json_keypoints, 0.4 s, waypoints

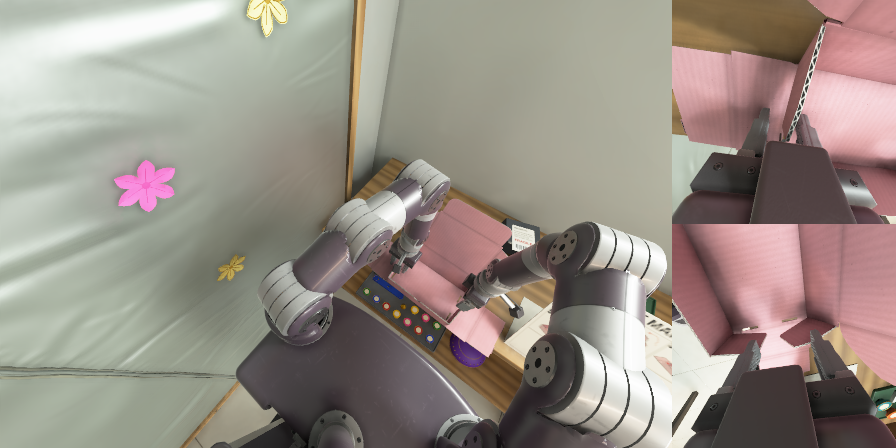R 451 -123 846, 10 -1 -99, 99 -5 10, 73. L 446 109 775, -1 0 -100, -6 -100 0, 40. Base. Head 39 56. Camera -3 44 1632, 43 35 -83, 63 -78 0
{"right": {"points": [439.2, -121.9, 965.0, 405.4, -120.1, 840.9, 497.3, -125.1, 850.4]}, "left": {"points": [446.8, 108.5, 895.0, 444.3, 78.6, 775.0, 447.7, 138.6, 775.0]}, "base": [0.0, 0.0, 0.000], "head": [0.680, 0.982]}

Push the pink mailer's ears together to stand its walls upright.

{"right": {"points": [436.5, -119.6, 956.2, 399.5, -117.7, 835.7, 476.2, -121.8, 836.6]}, "left": {"points": [447.1, 108.2, 890.6, 444.8, 78.3, 770.5, 448.1, 138.3, 770.6]}, "base": [0.2, 0.1, 0.000]}
